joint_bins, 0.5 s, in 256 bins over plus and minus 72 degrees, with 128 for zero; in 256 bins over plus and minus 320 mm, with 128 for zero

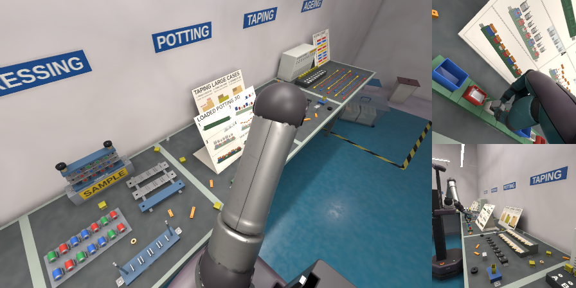R joints 72 41 -3 104 -106 -32 41, 287 -457 60, -3 -24 -97, 100 -5 -2, 2, tips 16 34 124, 15 60 126, 7 44 69, -10 41 61, -21 40 55. Torso joints 719. Base. Head -45 44. Camera -1 93 759, 51 -51 -70, -71 -70 0

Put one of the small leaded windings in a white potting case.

134 128 139 137 158 141 88 0 128 128 128 128 128 128 128 128 128 128 128 128 128 128 128 128 128 128 128 128 128
